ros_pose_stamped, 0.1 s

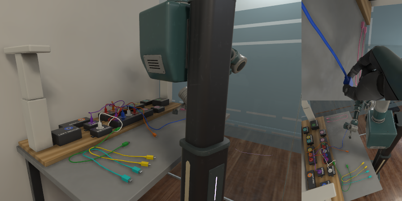R 279 -358 52, -19 -64 -74, 96 -29 1, 4, tips 15 33 124, 16 61 125, 6 44 68, -10 40 60, -21 39 55. Base. Camera -465 428 402, 83 -51 -23, -53 -85 -1
pose: {position: {x: 0.2793, y: -0.3579, z: 0.0520}, orientation: {x: 0.749, y: 0.556, z: -0.286, w: 0.217}}
gripper: {position: 0.0041}
thumb: {thumb_x: 0.0148, thumb_y: 0.0332, thumb_z: 0.1241}
index: {index_x: 0.0157, index_y: 0.0606, index_z: 0.1253}
middle: {middle_x: 0.0064, middle_y: 0.0439, middle_z: 0.0679}
ring: {ring_x: -0.0097, ring_y: 0.0405, ring_z: 0.0600}
little: {little_x: -0.0210, little_y: 0.0394, little_z: 0.0547}
base: {forward: 0.0000, left: 0.0000, turn_left: 0.000}

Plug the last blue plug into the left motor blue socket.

pose: {position: {x: 0.2905, y: -0.3237, z: 0.0729}, orientation: {x: 0.751, y: 0.577, z: -0.254, w: 0.197}}
gripper: {position: 0.0000}
thumb: {thumb_x: 0.0156, thumb_y: 0.0394, thumb_z: 0.1221}
index: {index_x: 0.0166, index_y: 0.0551, index_z: 0.1232}
middle: {middle_x: 0.0064, middle_y: 0.0439, middle_z: 0.0649}
ring: {ring_x: -0.0097, ring_y: 0.0410, ring_z: 0.0582}
little: {little_x: -0.0208, little_y: 0.0394, little_z: 0.0534}
base: {forward: -0.0002, left: 0.0000, turn_left: 0.000}
